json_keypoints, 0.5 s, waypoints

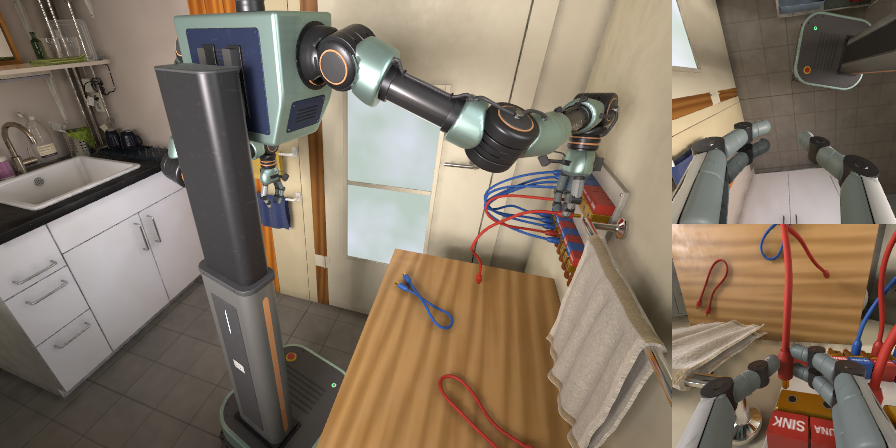R 380 -667 1124, -19 -7 -98, 93 30 -21, 10, tips 0 -12 144, 12 14 146, -12 15 146. L 279 257 929, 0 0 -100, -99 -10 0, 29, tips 0 24 146, 12 -23 147, -12 -23 146. Base. Camera -529 -649 1523, 69 51 -51, 59 -81 -2
{"right": {"points": [403.3, -658.7, 1241.1, 366.2, -671.5, 1126.8, 394.1, -662.6, 1120.6], "thumb": [0.0, -12.2, 143.9], "index": [11.5, 14.4, 146.3], "middle": [-11.5, 15.2, 146.5]}, "left": {"points": [279.2, 256.9, 1049.0, 254.5, 254.5, 929.0, 303.5, 259.4, 929.0], "thumb": [0.0, 23.5, 145.6], "index": [11.5, -22.8, 146.7], "middle": [-11.5, -22.9, 146.4]}, "base": [0.0, 0.0, 0.000]}

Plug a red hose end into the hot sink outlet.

{"right": {"points": [412.5, -666.3, 1241.0, 380.0, -678.5, 1125.7, 398.6, -672.5, 1121.6], "thumb": [0.0, 10.3, 132.4], "index": [11.5, -4.6, 138.1], "middle": [-11.5, -5.8, 137.4]}, "left": {"points": [279.2, 256.8, 1049.1, 254.5, 254.2, 929.1, 303.5, 259.2, 929.0], "index": [11.5, -23.2, 146.8], "middle": [-11.5, -22.7, 146.4]}}
